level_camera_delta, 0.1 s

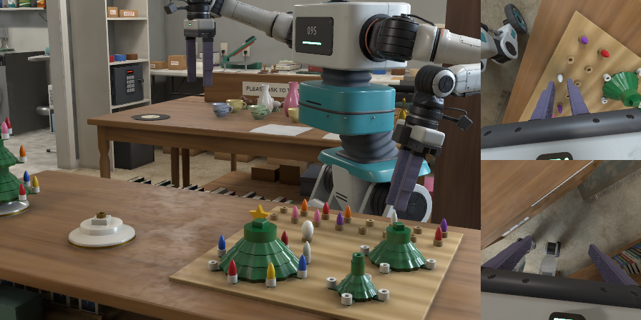R -114 170 1728, 0 100 0, -38 0 93, 128. L 324 375 1229, -25 97 -5, 17 0 -98, 28. Base. Camera 1203, 0 23 97, 100 0 0

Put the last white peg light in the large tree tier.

R500500500 L500508500500500500500 B500500500
